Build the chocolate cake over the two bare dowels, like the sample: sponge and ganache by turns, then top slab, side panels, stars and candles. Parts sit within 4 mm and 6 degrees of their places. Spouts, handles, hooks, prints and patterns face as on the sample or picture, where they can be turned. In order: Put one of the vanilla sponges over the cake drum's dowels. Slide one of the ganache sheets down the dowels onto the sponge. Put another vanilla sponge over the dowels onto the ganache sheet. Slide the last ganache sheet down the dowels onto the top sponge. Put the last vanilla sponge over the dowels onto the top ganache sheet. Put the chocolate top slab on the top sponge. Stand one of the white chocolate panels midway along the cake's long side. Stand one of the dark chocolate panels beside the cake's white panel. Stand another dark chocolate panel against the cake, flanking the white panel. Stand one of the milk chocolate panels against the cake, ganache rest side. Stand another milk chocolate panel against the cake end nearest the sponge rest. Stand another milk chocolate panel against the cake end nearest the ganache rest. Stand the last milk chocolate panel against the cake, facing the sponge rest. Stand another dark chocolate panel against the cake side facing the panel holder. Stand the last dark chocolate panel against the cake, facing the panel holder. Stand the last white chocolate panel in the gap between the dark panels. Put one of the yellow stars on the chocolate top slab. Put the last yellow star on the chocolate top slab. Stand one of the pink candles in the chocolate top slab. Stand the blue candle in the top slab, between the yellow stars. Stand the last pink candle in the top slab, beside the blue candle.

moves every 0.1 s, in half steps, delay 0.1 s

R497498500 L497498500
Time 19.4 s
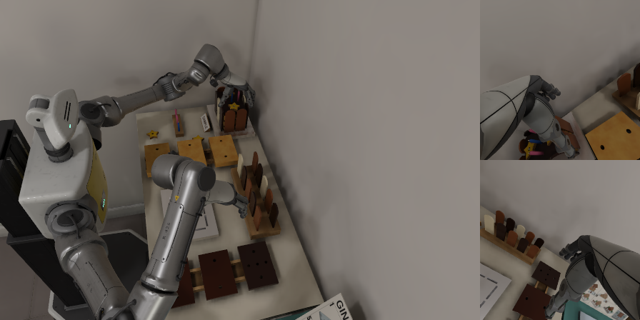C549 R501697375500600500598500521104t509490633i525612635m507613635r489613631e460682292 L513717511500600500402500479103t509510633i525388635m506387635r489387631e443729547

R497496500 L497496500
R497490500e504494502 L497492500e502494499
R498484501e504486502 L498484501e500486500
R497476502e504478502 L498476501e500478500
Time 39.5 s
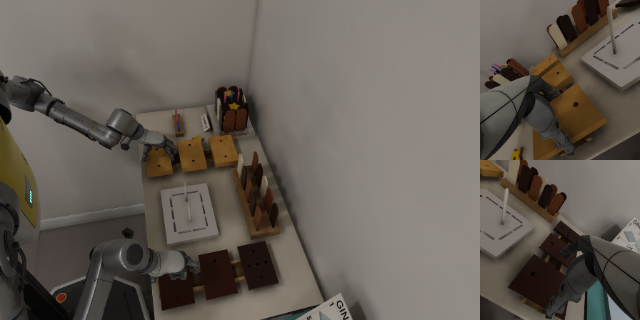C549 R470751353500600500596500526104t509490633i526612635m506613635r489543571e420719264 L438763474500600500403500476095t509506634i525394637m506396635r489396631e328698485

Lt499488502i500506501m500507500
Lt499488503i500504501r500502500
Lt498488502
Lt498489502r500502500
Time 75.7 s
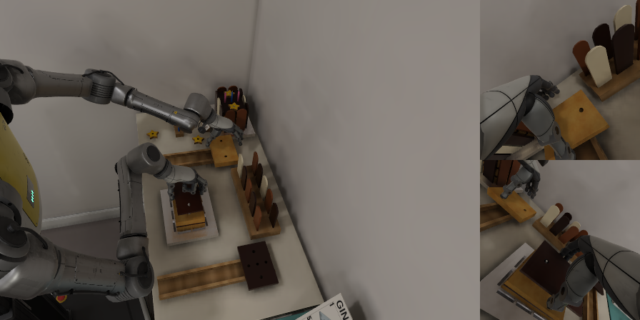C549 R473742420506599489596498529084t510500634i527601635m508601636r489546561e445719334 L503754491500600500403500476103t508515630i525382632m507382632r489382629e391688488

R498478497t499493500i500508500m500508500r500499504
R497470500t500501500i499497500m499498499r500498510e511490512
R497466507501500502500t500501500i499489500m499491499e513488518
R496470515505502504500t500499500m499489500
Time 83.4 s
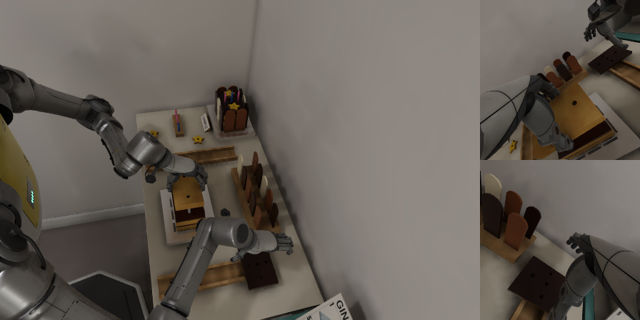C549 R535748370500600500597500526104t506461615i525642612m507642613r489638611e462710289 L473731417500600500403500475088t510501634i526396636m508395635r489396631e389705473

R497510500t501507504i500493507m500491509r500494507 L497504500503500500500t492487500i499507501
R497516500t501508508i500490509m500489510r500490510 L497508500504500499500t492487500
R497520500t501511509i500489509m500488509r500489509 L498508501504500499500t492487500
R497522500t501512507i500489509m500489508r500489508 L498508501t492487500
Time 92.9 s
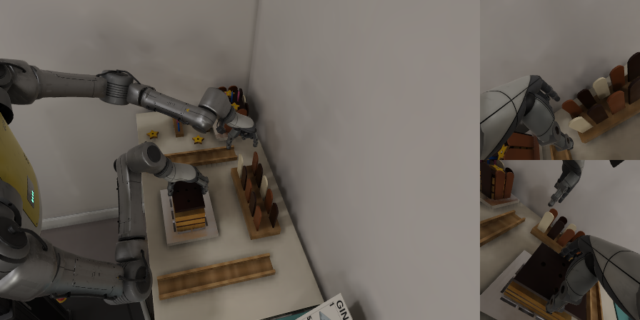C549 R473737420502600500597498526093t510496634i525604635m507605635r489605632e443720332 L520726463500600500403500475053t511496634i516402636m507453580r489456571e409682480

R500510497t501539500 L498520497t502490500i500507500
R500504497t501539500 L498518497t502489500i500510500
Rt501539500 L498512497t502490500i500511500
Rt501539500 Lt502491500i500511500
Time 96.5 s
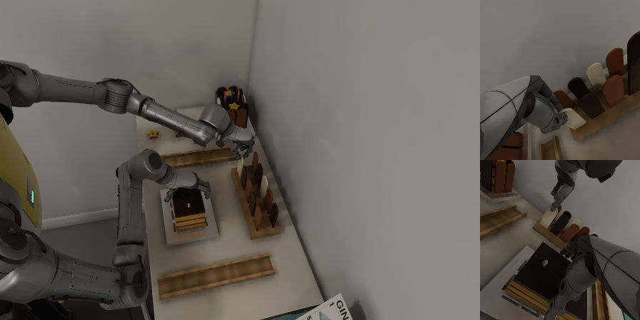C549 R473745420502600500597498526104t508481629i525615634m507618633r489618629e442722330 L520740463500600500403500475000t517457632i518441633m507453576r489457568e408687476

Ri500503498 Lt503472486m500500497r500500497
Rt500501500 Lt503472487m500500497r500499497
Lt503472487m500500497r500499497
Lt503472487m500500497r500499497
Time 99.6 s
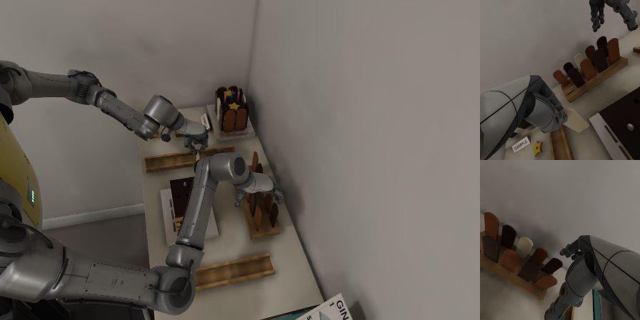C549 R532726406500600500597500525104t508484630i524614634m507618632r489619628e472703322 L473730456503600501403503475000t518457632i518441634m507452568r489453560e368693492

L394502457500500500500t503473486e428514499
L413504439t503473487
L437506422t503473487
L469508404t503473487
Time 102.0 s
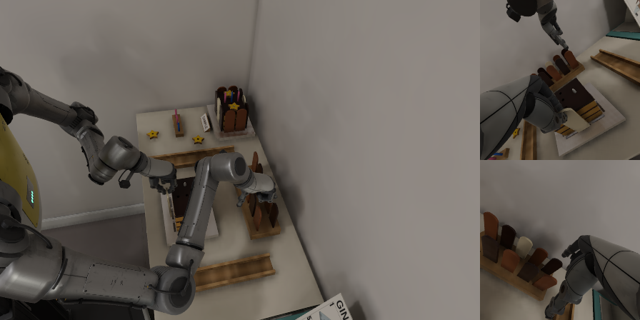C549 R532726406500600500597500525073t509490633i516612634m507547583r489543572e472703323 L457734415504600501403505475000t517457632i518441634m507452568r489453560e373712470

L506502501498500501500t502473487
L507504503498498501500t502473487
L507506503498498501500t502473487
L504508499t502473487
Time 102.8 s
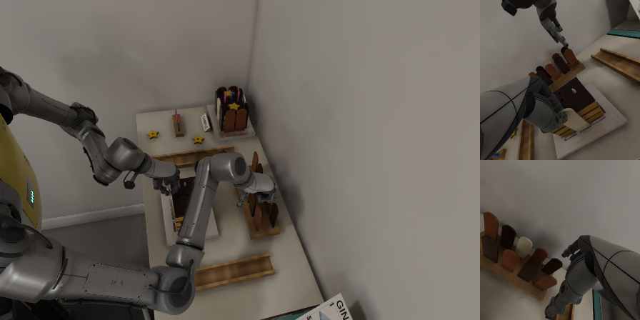C549 R532726406500600500597500525073t509490633i516612634m507547580r489543572e472703323 L459737416503600500404503474000t517457632i518441634m507452568r489453560e373712470

Lt502473487
Lt502473487
Lt502473487
Lt502473487
L499502498t502473487
L499508498500500503500t502473487
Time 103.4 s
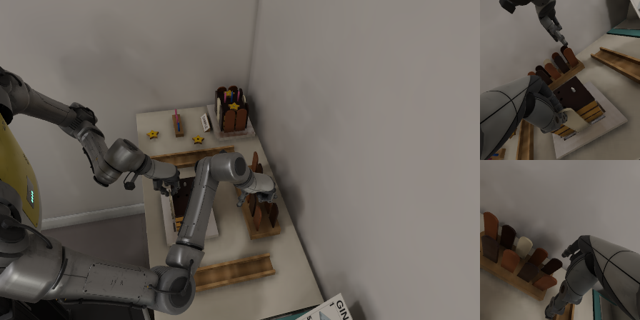C549 R532726406500600500597500525073t509490633i516612634m507547580r489543572e472703323 L459738416503600500404503474000t517457632i518441634m507452568r489453560e373713470

L499510498t502473487
L499510498t502476489i505525487
Lt500489496i502512495
Lt500501500i500499500
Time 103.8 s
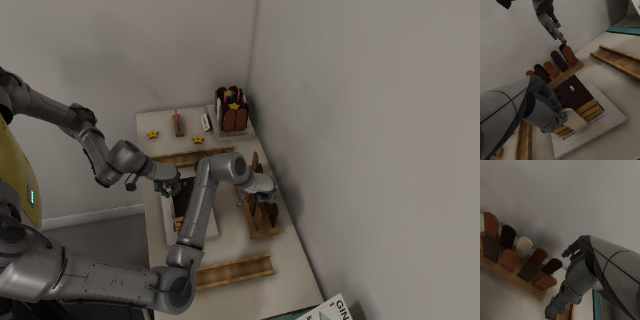C549 R532726406500600500597500525073t509490633i516612634m507547580r489543572e472703323 L459740416502600500403502474000t517457633i518441634m507452568r489453560e373713470

L497500500
hold
Lt500500499i500500499
Lt500501500i500499500
Lt500501500
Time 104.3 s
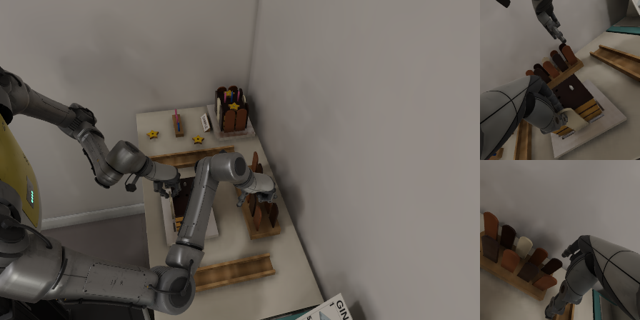C549 R532726406500600500597500525073t509490633i516612634m507547580r489543572e472703323 L459740416502600500403502474000t517460633i518438634m507452568r489453560e372713470

Lt500501500i500499500
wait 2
R497502510t501503501i500499500 L502496499t499503501i499498501m500501505r500502505
R497506524t501507501i500496501 L504494499t499504501i499497501
R497512544t502510501i500493501 L503486500i499497501m500501509r500501506
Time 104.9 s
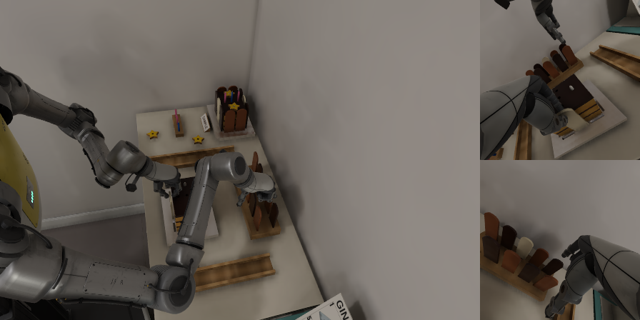C549 R532727408500600500597500524069t509493634i517610635m507547580r489543572e472703325 L460740416502600500403502474002t516463633i517436634m507453571r489455564e373713470

R496518557t502511500i500491500 L500476500t500503501r500501506e517490507
R496516549t502510500i500490500 L502462503i500499501m500499504r500501505
R499508533502498499500t502510500i500490500 L509454509t499503501i499497501m500500502r500501504
R498502514t502510500i500490500 L522460524m500500502
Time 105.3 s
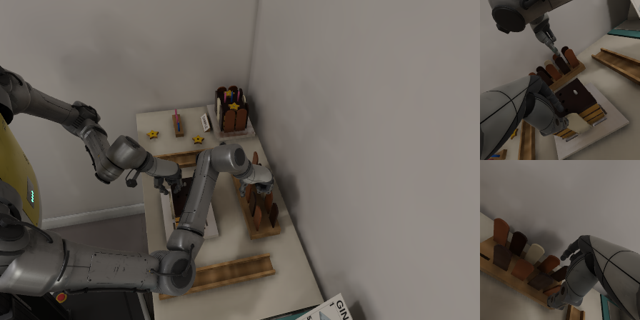C549 R531731419500600500597500525050t511506634i517598635m507547580r489543572e471701333 L461733417502600500403502474006t516466634i517433636m507453577r489456570e377711471

Rt502511500i500489500 L540466543501500502500
Rt502511500i500489500 L557474560i500499500m500500502
Rt502510500i500489500 L566478569e528458536
Rt501508500i499489500 L567482575e527456538
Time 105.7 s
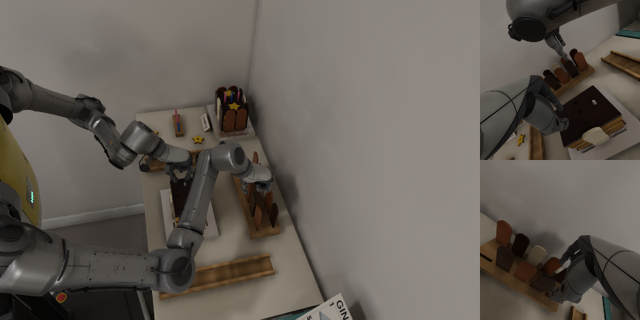C549 R531731419500600500597500525030t513519634i517584635m507547580r489543572e471701333 L472728429501600500403501474009t516467635i516431636m507453580r489456571e382704477

Rt501507500i500489500 L569484576e525458532
Rt501506500i500489500 L569486576500500500500
Rt501508500i500495500 L567488575
Rt501504500i500495500 L567494575
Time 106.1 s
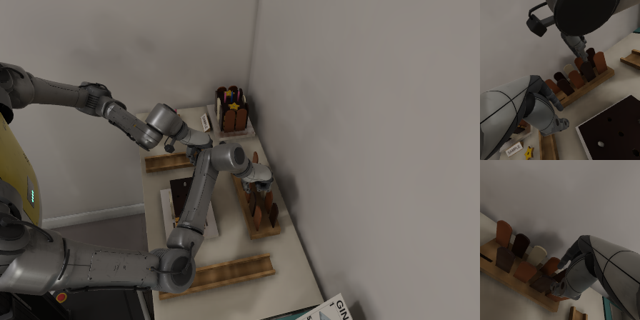C549 R531731419500600500597500525015t515528634i517571636m507547580r489543572e471701333 L487725446500600500403500474009t516467635i516431636m507453580r489456571e388695483

Rt500506499i501491498m500500499r500500499 L566498576502502499500
Rt500499500i500499500m500501500 L567500578
Rt500502500i499500500 L564502577
Rt501508498i501493498m500500499r500500499 L560504571e533468506
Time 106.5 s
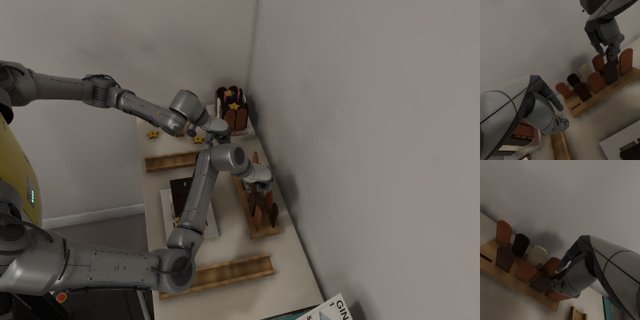C549 R531731419500600500597500525011t515531634i517568635m507547580r489543571e471701333 L501725463499600500403499475009t516467635i516431636m507453580r489456571e394689485

Rt500500501i499500500m500499500r500500501 L551502562e533472501
Rt500499500i500501500r500500501 L537500545e525482497
Rt499497501i499505501m500500501 L521500527
L509502509
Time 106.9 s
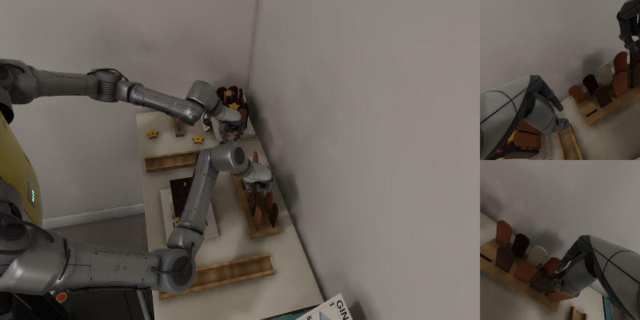C549 R531731419500600500597500525008t516532634i517567635m507547580r489543572e471701333 L510726473500600500403500475009t516467635i516431636m507453580r489456571e398684486

hold
L498498497
hold
hold
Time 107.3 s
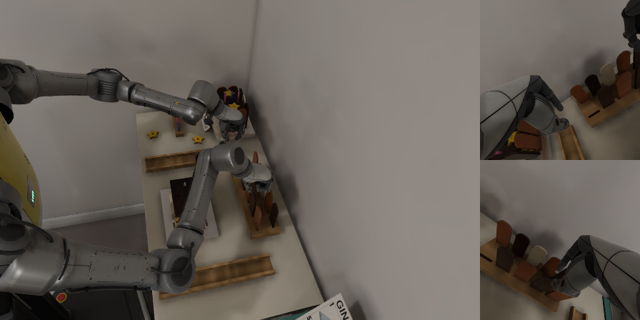C549 R531731419500600500597500525009t516532634i517568635m507547580r489543572e471701333 L510726474500600500403500475009t516467635i516431636m507453580r489456571e398684486

hold
hold
R499506498
R499518498500502500500
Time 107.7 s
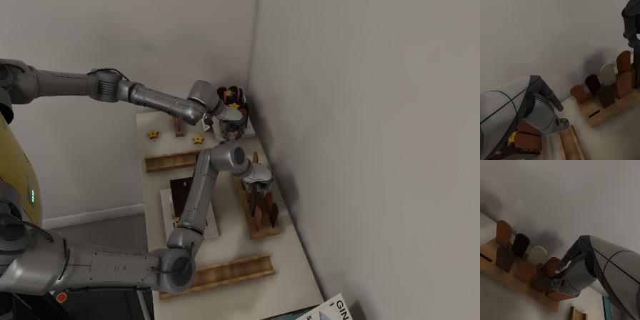C549 R531731419500600500597500525009t516532634i517568635m507547580r489543572e471701333 L510726474500600500403500475009t516467635i516431636m507453580r489456571e398684486

R499530498
R499534498t500501500
R498532497t500504500i500497500
R496524498e500500500
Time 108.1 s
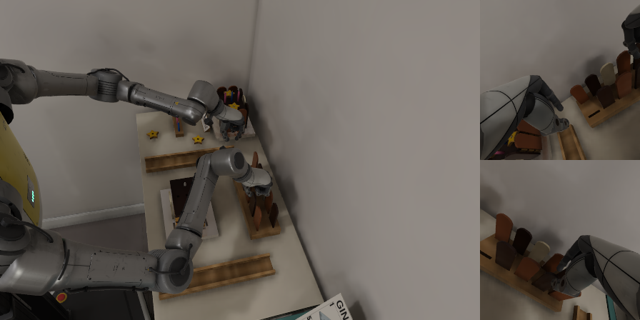C549 R532738419500600500597500525008t516533634i517567635m507547580r489543572e469703333 L510726474500600500403500475009t516467635i516431636m507453580r489456571e398684486

Rt500501500i500501500
R499500498t501508498i501493498m500500498r500500498
Rt500501500i500500501m499500500r500500499
Rt500503501i500498501
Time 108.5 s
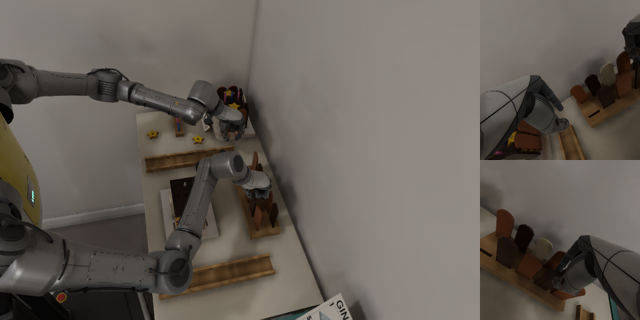C549 R531740419500600500597500525000t517539633i517563634m507547579r489543570e469703333 L510726473500600500403500475009t516467635i516431636m507453580r489456571e398684486

Ri500499501m500500501r500500501
Rt500503500i500495500
Rt501506500i501495500
Ri501495500
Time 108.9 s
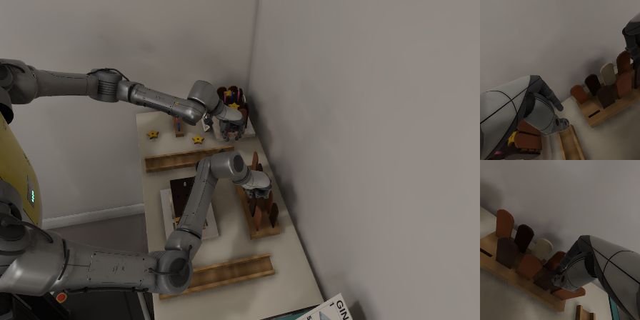C549 R531740419500600500597500525000t517540635i517561636m507547580r489543571e469703333 L510726474500600500403500475009t516467635i516431636m507453580r489456571e398684486

Rt500503499i500497499
Rt501514494i502484493m500500498r500500498
Rt503527487i505472486m500500496r500500497
Rt504534483i507468482r500500497
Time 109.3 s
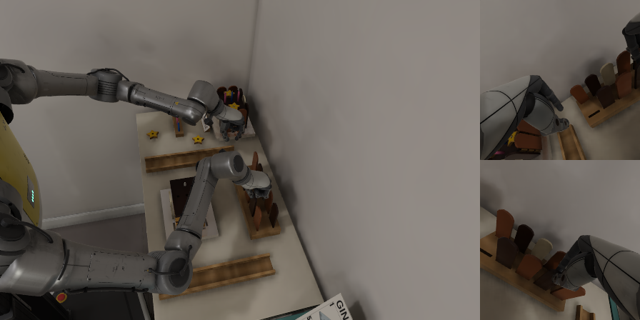C549 R531740419500600500597500525000t517542634i518558635m507547578r489543570e469703333 L510726474500600500403500475009t516467635i516431636m507453580r489456571e398684486

Rt504533483m500500497r500500497
Rt504532483m500500497r500500497
Rt504532484m500500497r500500497
Rt504532484i507468482m500500497r500501497
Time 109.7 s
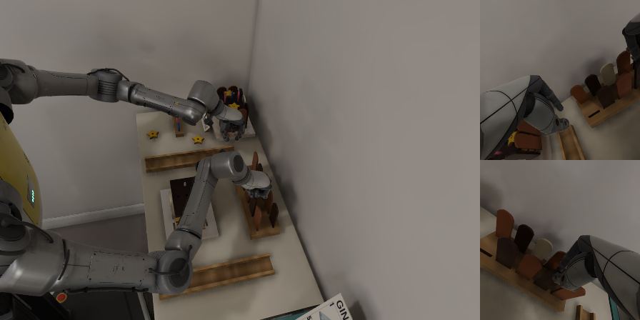C549 R531740419500600500597500525000t517543634i518558635m507547574r489543566e469703333 L510726473500600500403500475009t516467635i516431636m507453580r489456571e398684486

Rt504532484m500500497r500501497
Rt504532484m500500497r500501497
R498492497t504532484m500500497r500501497
R498480497t504532484m500500497
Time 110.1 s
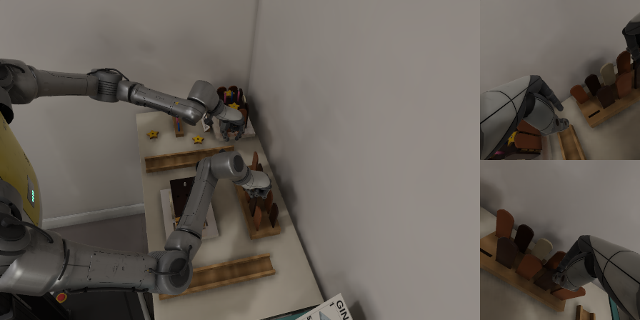C549 R531740419500600500597500525000t517543634i518558635m507547571r489545562e469703333 L510726474500600500403500475009t516467635i516431636m507453580r489456571e398684486

R498464497t504532484m500501497r500501498 L500498493
R498448497t504532484r500502499 L504500485
R488446486t504532484 L512502472
R474456467t504532484 L522506455
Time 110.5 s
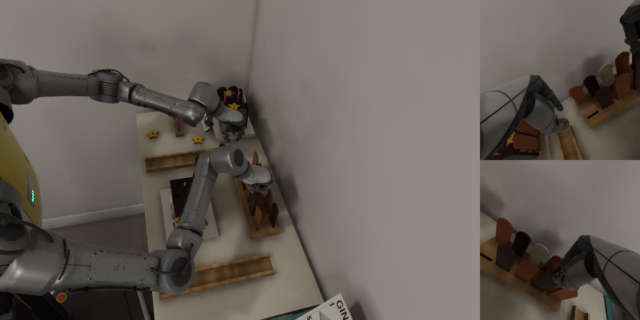C549 R531730419500600500597500525000t517543634i518558635m507548568r489547560e471701332 L512727471500600500403500475009t516467635i516431636m507453580r489456571e400685484

R456470448t504532484 L531508436
R440482432t504532484 L536510423
R432490421499500498500t504532484e476534431 L536510423
R428498419t504532484e471534428 L535508431
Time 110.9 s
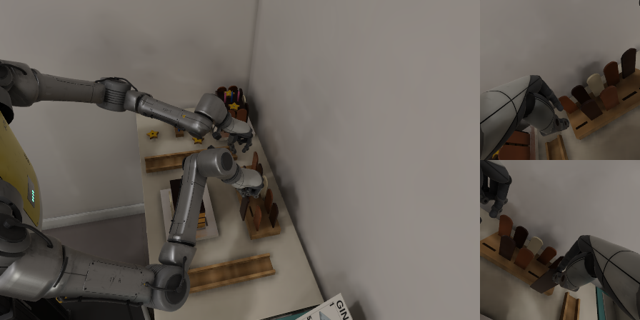C549 R519726406501600501597498525000t517543634i518558635m507548568r489547560e467708320 L519729457500600500403500475009t516467635i516431636m507453580r489456571e409687475

R423502422t504532484e464534432 L526506447
R419504430500500500500t504532484e459534438 L515506465
R411504440t504532484e455532446 L506500484
R405504449t504532484e453528457 L501498494
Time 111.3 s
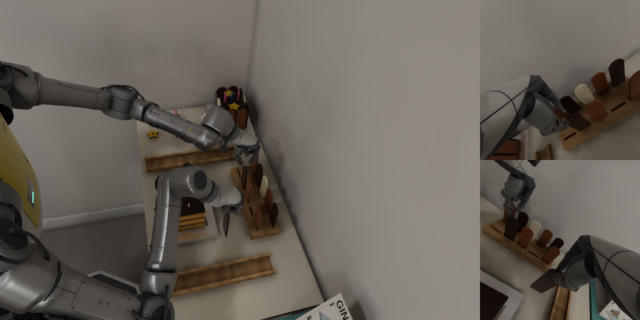C549 R503726391503600502597497525000t517543634i518558635m507548568r489547560e458715306 L524731449500600500403500475009t516467635i516431636m507453580r489456571e414688469

R397504462497500500500t504532484e452526470
R395504476t504532484
R394504492t504532484 L497498500
R391504506500500500500t504532484
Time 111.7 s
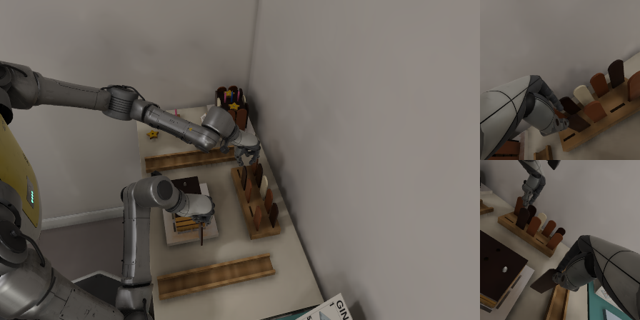C549 R482727385503600501597496525000t517543634i518558635m507548568r489547560e447721302 L524731448500600500403500475009t516467635i516431636m507453580r489456571e414688469

R396508522t504532484
R404514541t504532484e463518545
R424520556497498500500t504532484
R456522566499498498500t504532484
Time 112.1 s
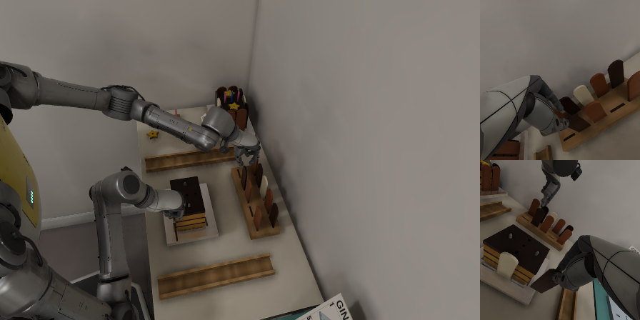C549 R463730392505600501597495525000t517543634i518558635m507548568r489547560e438725310 L524731448500600500403500475009t516467635i516431636m507453580r489456571e414688469

R478520559t504532484
R493514542t504532484
R499508523t504532484
Rt504532484
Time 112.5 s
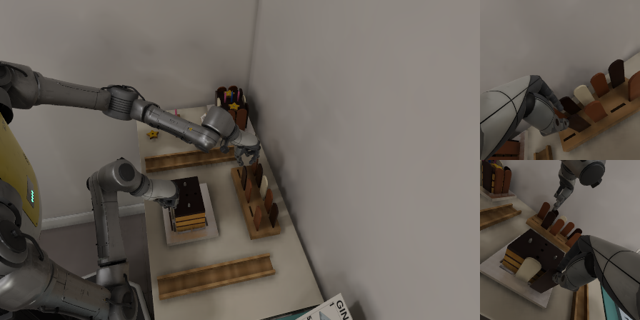C549 R461734402505600501597495525000t517543634i518558635m507548568r489547560e436725318 L524731449500600500403500475009t516467635i516431636m507453580r489456571e414688469

Rt504532484
R499498498t504532484
Rt504532484
Rt504532484
Rt504532484
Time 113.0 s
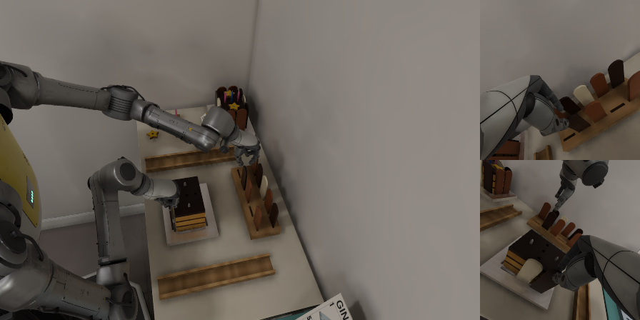C549 R461734403505600501597495525000t517543634i518558635m507548568r489547560e436725318 L524731449500600500403500475009t516467635i516431636m507453580r489456571e414688469

Rt504532484
Rt504532484
Rt504532484
Rt504532484
Rt504532484
R500500497t504532484
R504502499500502500500t504532484
R507504500t504532484
R507506500t504532484
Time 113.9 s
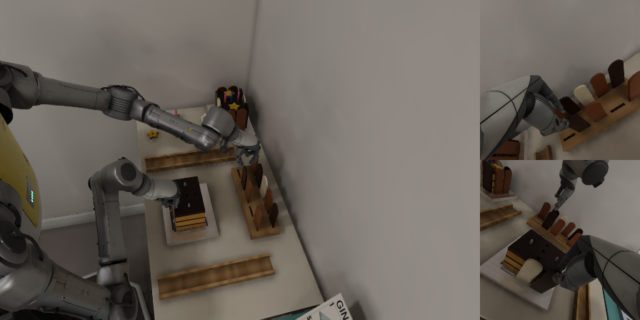C549 R461734403505600501597495524000t517543634i518558635m507548568r489547560e437725318 L524731448500600500403500475009t516467635i516431636m507453580r489456571e414688469

R504506499t504532484
R502508499t504532484
R499508498t504532484
R497508500t504532484e507498495
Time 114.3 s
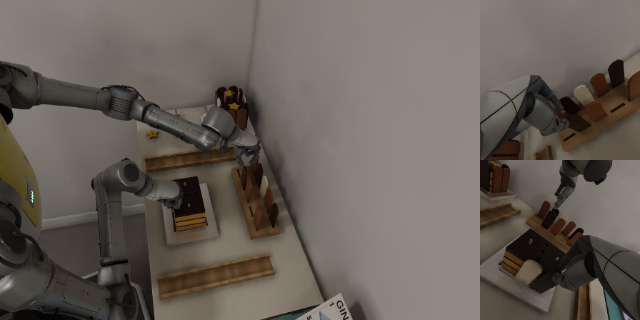C549 R463736403505600501597495524000t517543634i518558635m507548568r489547560e436726317 L524731449500600500403500475009t516467635i516431636m507453580r489456571e414688469

R497506500t504532484
R499504498t504532484
Rt504532484
Rt504532484
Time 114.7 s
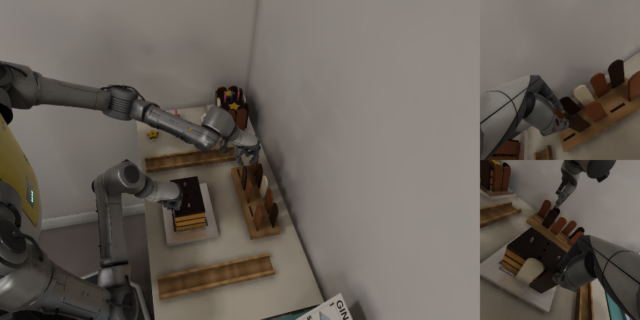C549 R462738403505600501597495524000t517543634i518558635m507548568r489547560e437725316 L524731449500600500403500475009t516467635i516431636m507453580r489456571e414688469

Rt504532484
R499500498t504532484 L497502500
R499504498501500502500t504532484 L497512500
R499508498500500503500t503532484 L499522498
R499510498t503532484 L499532498
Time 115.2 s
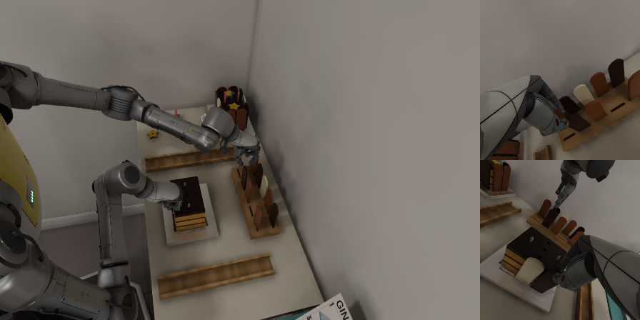C549 R462739403504600501597496524000t517543634i518558635m507548568r489547560e437726316 L524733449500600500403500475009t516467635i516431636m507453580r489456571e414689468

R499508498t501517494i503483493 L499534498500502500500t500498500i500502500
Rt500501500i500499500 L496528498t501492498i501508498m500500499r500500499
Rt500499500i500501500 L496518498500500500500t500498500i500502500m499500500r500501500
Lt500496499i500504499
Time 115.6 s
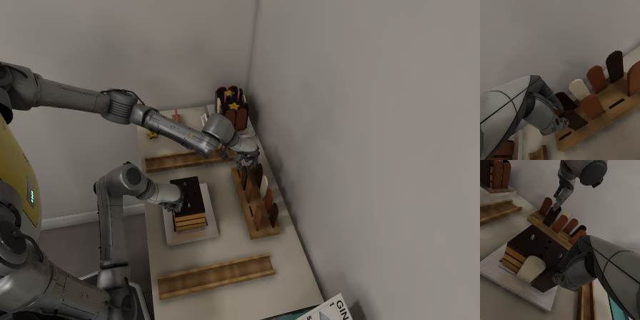C549 R463740403504600501597496524000t517541634i517560636m507548568r489547560e436726316 L524739449500600500403500476002t516463634i517436635m507453580r489456571e413691467

Rt500500499i500500499 Lt501490497i502510497m500500498r500500498
Rt500500499i500501499 Lt500499500i500502500m500500501r500499500
Rt499496500i499505500m500500501 Lt500499501i500501501m500500501r500500501
Rt499493500i499507500m500500502r500498505 Lt500493498i501506498m500499500r500500501
